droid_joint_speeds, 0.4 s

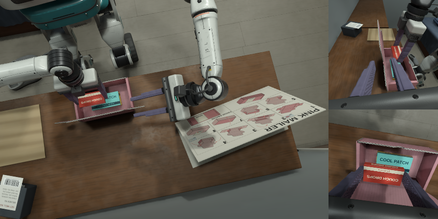R joints 92 11 -87 95 -98 94 -91, 452 9 110, 17 -2 -99, 9 100 0, 94. L joints 103 39 -114 52 -12 88 -85, 556 168 226, -16 -85 -50, -98 9 16, 40. Torso joints 288. Camera 705 211 997, -15 5 -99, 29 96 0

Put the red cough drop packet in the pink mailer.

[-0.22, -0.22, -0.21, -0.22, -0.23, -0.22, 0.05, 0.31, 0.00, 0.00, 0.00, 0.00, 0.00, 0.00, 0.00, 0.69, 0.000]
